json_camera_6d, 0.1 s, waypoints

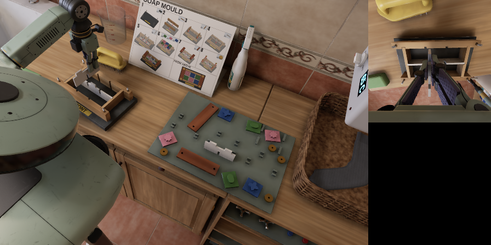R -353 -219 1052, -6 57 82, 80 52 -30, 5. Base. Camera 911, 7 -56 -82
{"arm": {"position": [-0.353, -0.219, 1.052], "rotation": [0.595, -0.639, 0.487, 0.801, 0.520, -0.297], "gripper": 0.005}, "base": [0.000, 0.000, 0.000]}

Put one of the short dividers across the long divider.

{"arm": {"position": [-0.361, -0.217, 1.063], "rotation": [0.577, -0.651, 0.493, 0.814, 0.510, -0.279], "gripper": 0.000}, "base": [0.000, 0.000, 0.000]}
